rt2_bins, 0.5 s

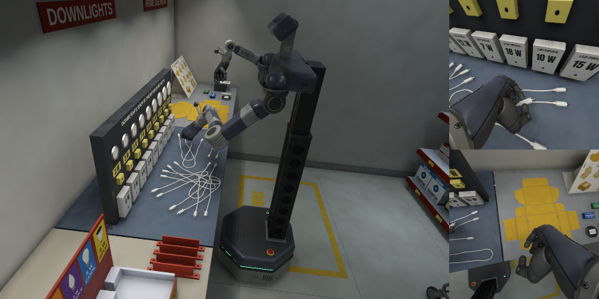R 356 -387 302, -27 51 -82, 69 -49 -53, 10, tips 17 29 106, 18 65 108, 6 43 75, -10 41 66, -21 39 59. L 505 -65 50, 12 -49 -86, -78 -59 22, 1, tips 18 -35 106, 19 -57 107, 7 -45 63, -10 -42 56, -22 -42 51. Base. Camera 227 1400 850, 3 -86 -50, -99 -8 8

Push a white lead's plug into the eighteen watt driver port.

0 128 128 128 128 128 128 230 128 128 128 128 128 128 128 128 128 128 128 128 128 128 128 138 147 130 113 148 194 255 128 128 128 128 128 128 128 128 128 127 127 127 128 128 128 128 128 128
